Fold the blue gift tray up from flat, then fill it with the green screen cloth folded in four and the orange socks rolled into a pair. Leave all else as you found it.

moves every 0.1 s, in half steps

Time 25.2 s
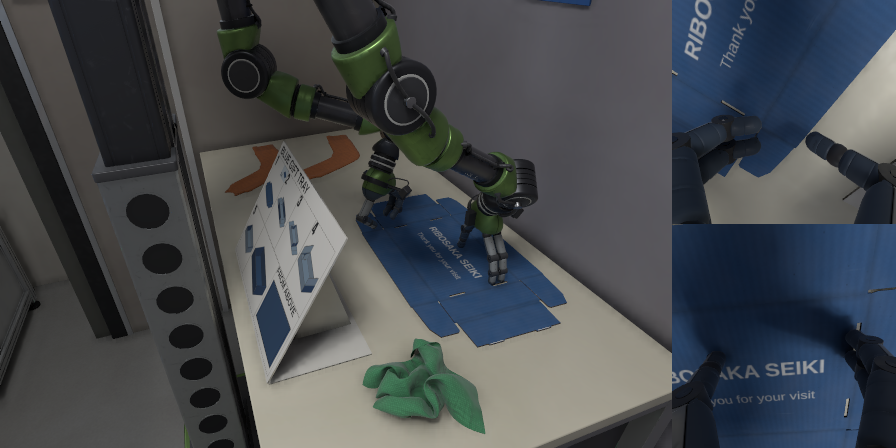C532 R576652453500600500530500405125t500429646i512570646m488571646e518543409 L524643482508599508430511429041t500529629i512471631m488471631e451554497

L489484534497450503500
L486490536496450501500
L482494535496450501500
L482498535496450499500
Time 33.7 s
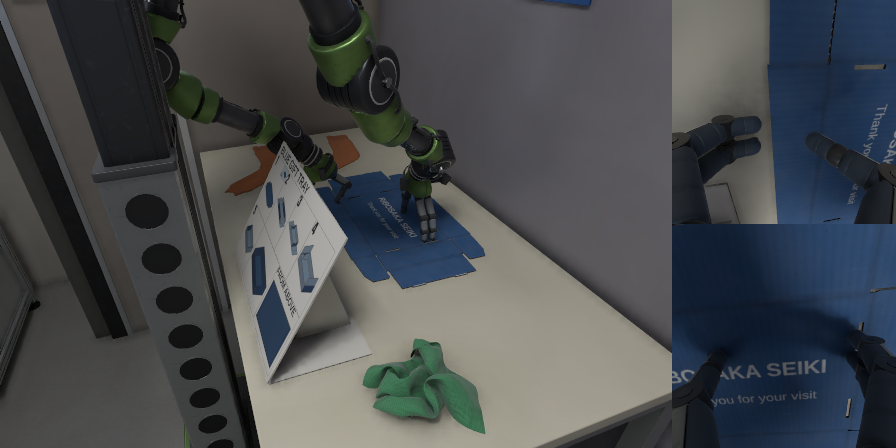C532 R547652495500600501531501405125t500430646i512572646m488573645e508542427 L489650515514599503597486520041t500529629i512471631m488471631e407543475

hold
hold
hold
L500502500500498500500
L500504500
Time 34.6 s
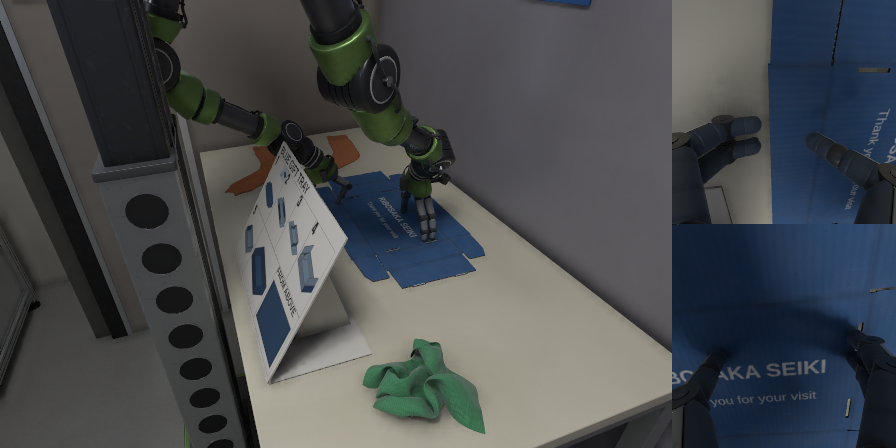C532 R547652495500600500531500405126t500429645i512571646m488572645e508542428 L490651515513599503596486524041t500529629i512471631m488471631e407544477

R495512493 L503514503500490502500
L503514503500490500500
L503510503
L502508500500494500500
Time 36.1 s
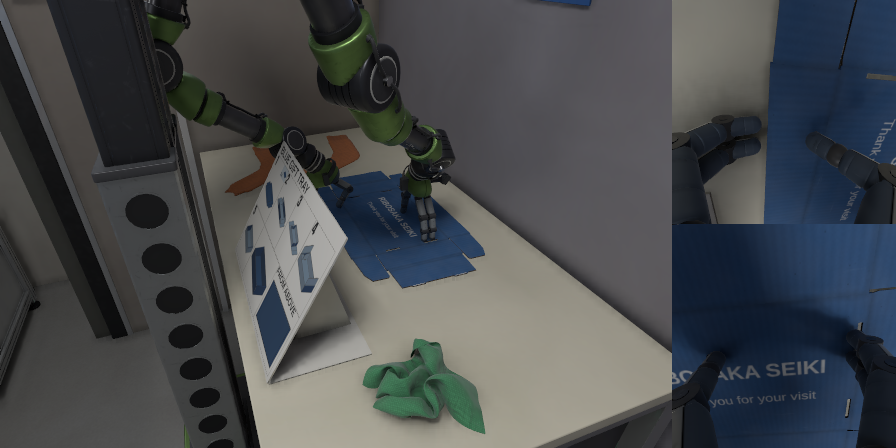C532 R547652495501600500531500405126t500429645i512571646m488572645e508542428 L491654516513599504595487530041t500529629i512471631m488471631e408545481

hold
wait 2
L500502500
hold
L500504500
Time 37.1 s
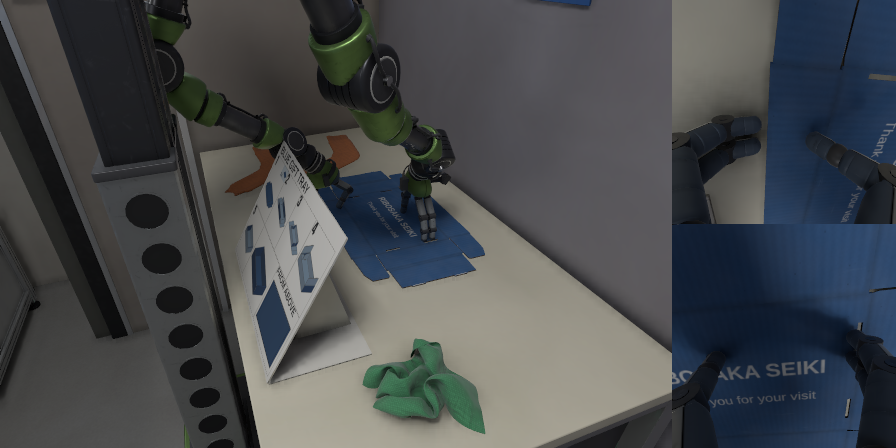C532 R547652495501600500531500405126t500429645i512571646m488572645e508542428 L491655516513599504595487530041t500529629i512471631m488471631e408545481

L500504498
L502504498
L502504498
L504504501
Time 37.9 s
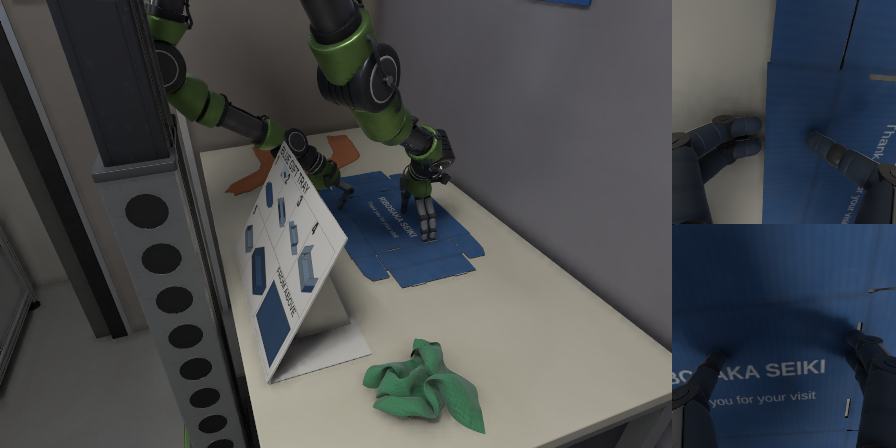C532 R547652495501600500531500405126t500429645i512571647m488572645e508542428 L491655516513599504595487530040t500529629i512472630m488472630e409545481

L506502499
L506502499
L506502499
L506502499
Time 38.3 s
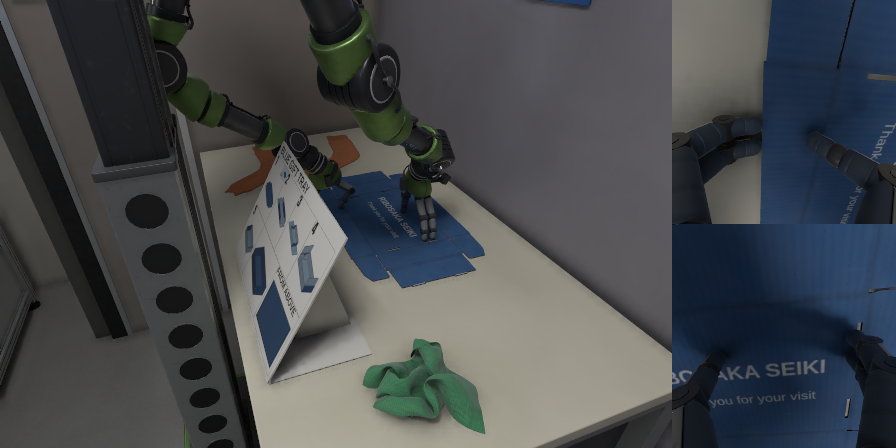C532 R547652495501600500531500405126t500429645i512571647m488572645e508542428 L492655516513599504595487530040t500529629i512472630m488472630e410546482

L506502501
L506502501
L508500502
hold
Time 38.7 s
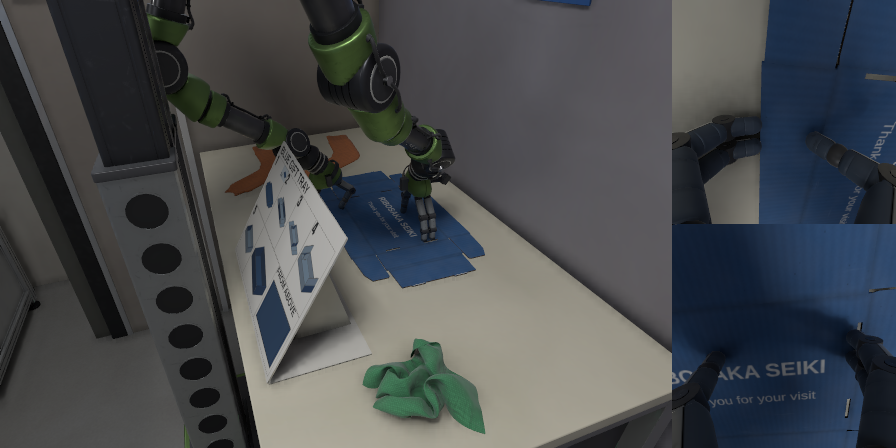C532 R547652495501600500531500405126t500429645i512571647m488572645e508542428 L492655516512599504595487530040t500529629i512472630m488472630e410546482

R493514492 L510502500i500500501
hold
hold
L506502501
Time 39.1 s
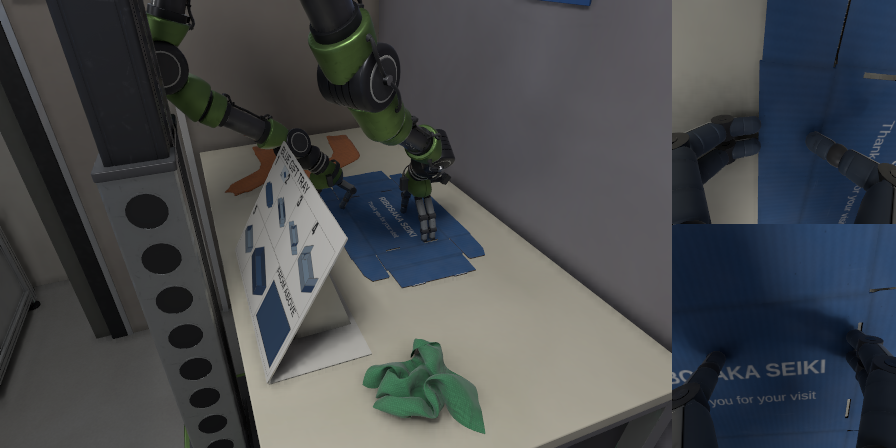C532 R547652495501600500530500405126t500429645i512571646m488572645e508542428 L493655517512599504595487530041t500529629i512471631m488471631e410546482

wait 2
Li500502500
hold
Lm500502500
L506502499
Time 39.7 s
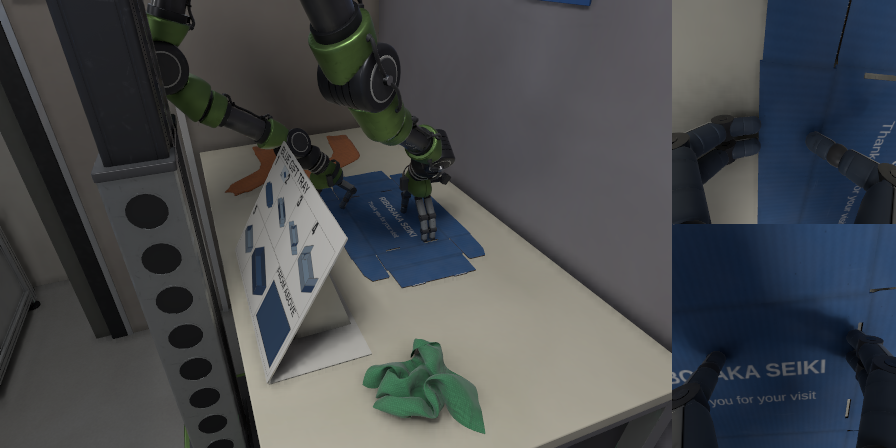C532 R547652495501600500530500405126t500429645i512571646m488572645e508542428 L493655517512599504595487530041t500529629i512471630m488471631e410546482

L508500500
hold
L510500502i500503501
Lm500503500
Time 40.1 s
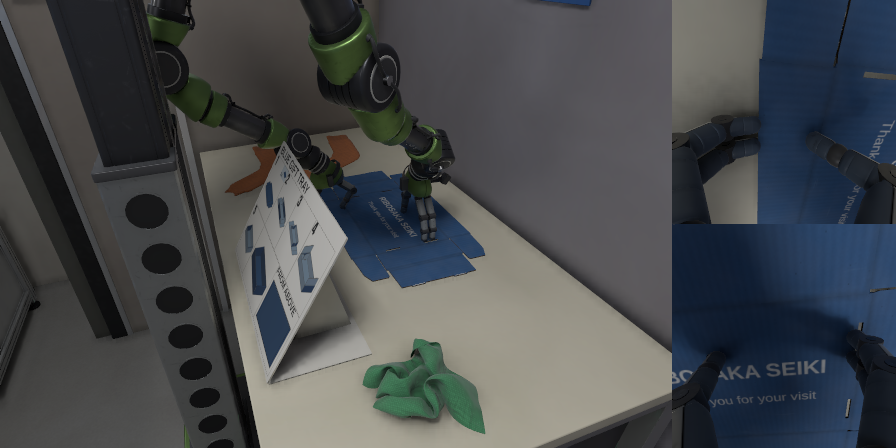C532 R547652496501600500530500405126t500429645i512571646m488573645e508542428 L493655517512599504595487530041t500529629i512471631m488471631e410546482

L510502502
L510502502
L510502502i500504500
L510500502m500504500
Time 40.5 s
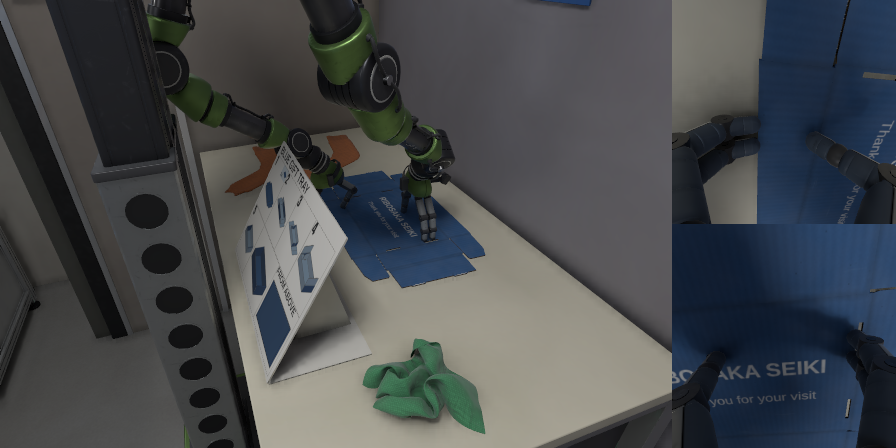C532 R547652495501600500530500405126t500429645i512572646m488573645e508542428 L493655517512599504595487530041t500529629i512471631m488471631e410546482

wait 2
Li500505499
Lm500505499
hold
Li500505499m500505499
Lm500505499
Li500505499
hold
Lm500506499
Li500506499
L508498502
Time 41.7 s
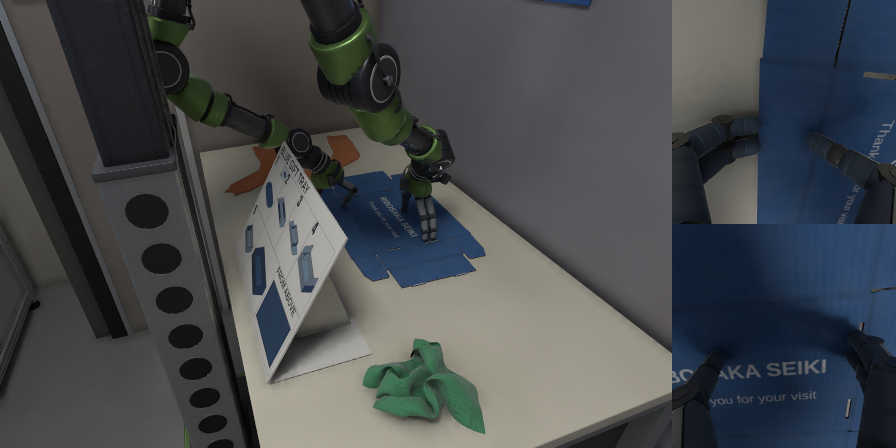C532 R547652496501600500530500405126t500429645i512572646m488573645e508542428 L494655517512599504595487529041t500529629i512471631m488471631e410546483

hold
L508498502
hold
hold
L507498504i500505498
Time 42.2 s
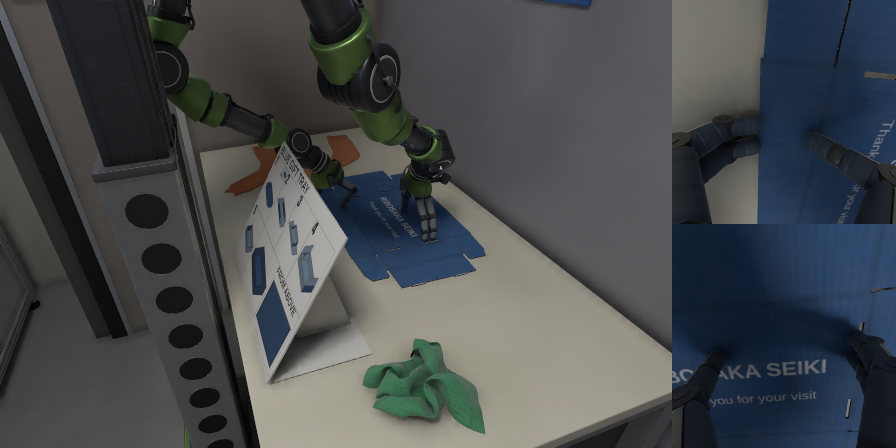C532 R547652496501600500530500405126t500429645i512572646m488573645e508542428 L493655516512599504595487529040t500529629i512472631m488472631e410546483

Lm500505498
L507496504
Li500505498
Lm500505498
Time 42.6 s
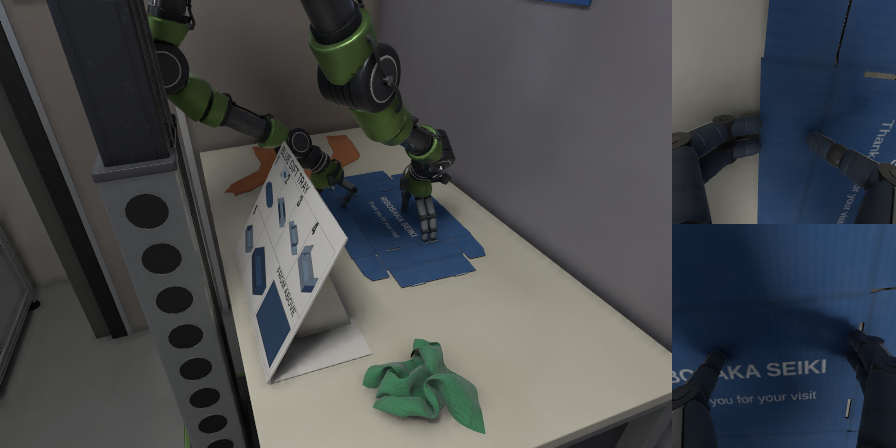C532 R547652496501600500530500405126t500429645i512572646m488573645e508542428 L494655517512599504595487529040t500529629i512472631m488472631e410546482

hold
hold
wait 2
L506496501
L508496502
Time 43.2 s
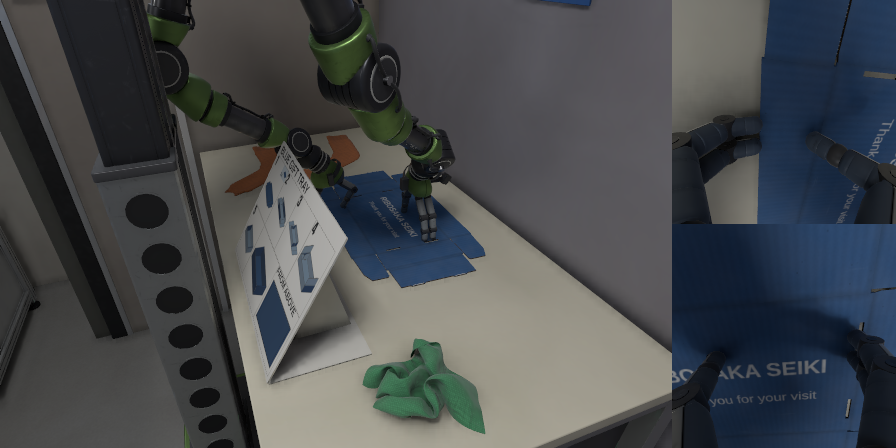C532 R547652496501600500530500405126t500429645i512572646m488573645e508542428 L494655517512599504595487529040t500529629i512472631m488472631e410546482

hold
hold
L507496504
hold
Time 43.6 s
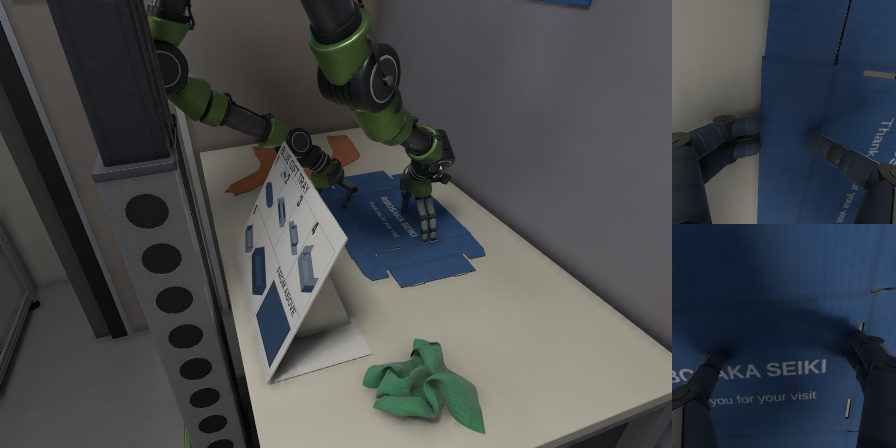C532 R547652496501600500530500405126t500429645i512572646m488573645e508542428 L494655517512599504595487529040t500529629i512472630m488472631e410546483

Li500504499
L508494502
hold
hold
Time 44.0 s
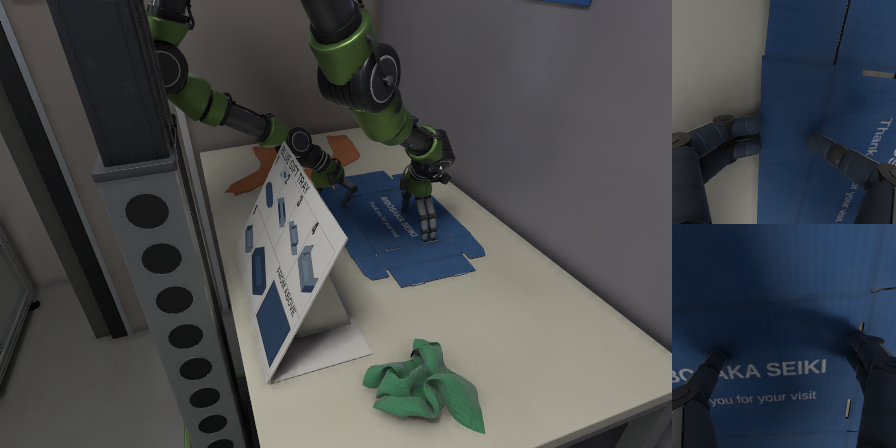C532 R547652496501600500530500405126t500429645i512572646m488573645e508542428 L494654517512599504595487529040t500529629i512472631m488472631e410546483

L507496504
L507494504m500504498
hold
hold
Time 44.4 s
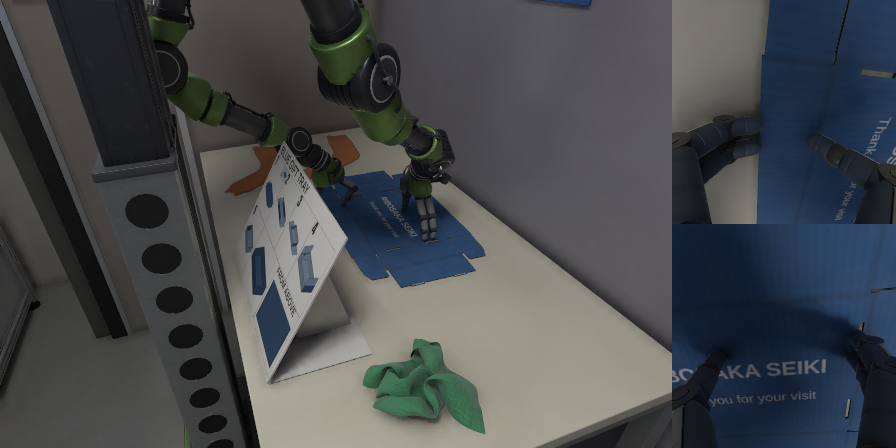C532 R547652496501600500530500405126t500429645i512572646m488573645e508542428 L494654517512599504595487529040t500529629i512472631m488472631e410546482

L507494504i500504498
hold
L507492504
L504494501i500499500m500499501
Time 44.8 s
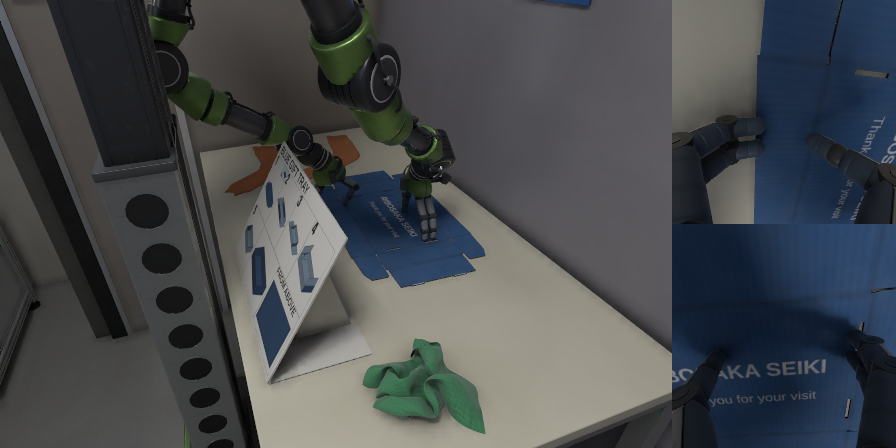C532 R547652496501600500530500405126t500428645i512572646m488573645e508542428 L495653517513599504595487530037t500529629i512475629m488475629e410546482

R492514490500498502500 L502494500i500497501m500497501
L504494501
R492512490 Li500498501m500498501
hold
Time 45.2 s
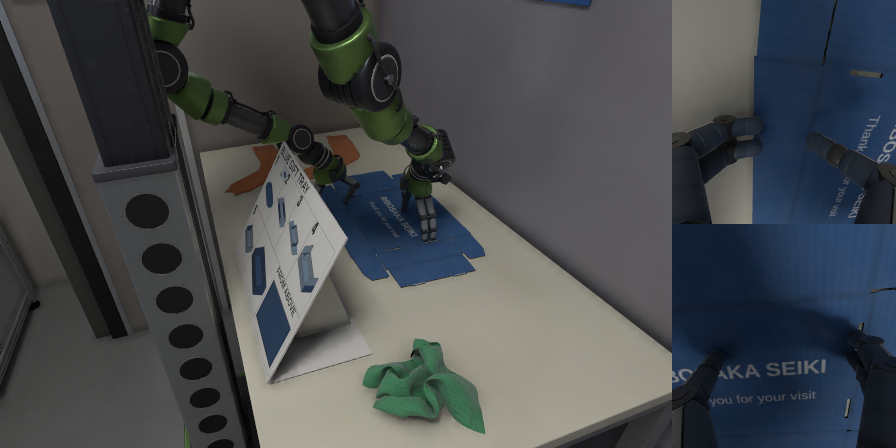C532 R547652496501600500530500405126t500428645i512572646m488573645e509542428 L495652517513599504595487530039t500529629i512473630m488473630e410546482

hold
hold
hold
L498500502500504500500
R492512490 L496500507500510500500
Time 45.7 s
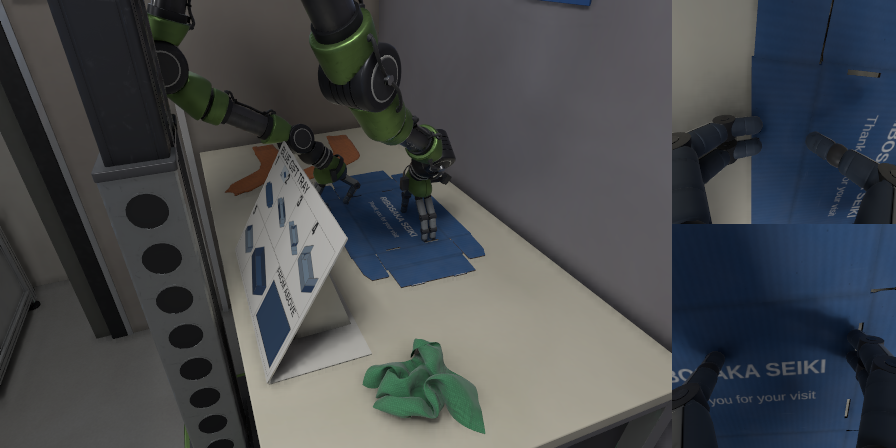C532 R547652496501600500530500405126t500428645i512572646m488573645e509542428 L496652517513599504595487529040t500529629i512472630m488472631e410546482

L493498515500520500500
L496494520500524498500
L501494516501522496500
hold
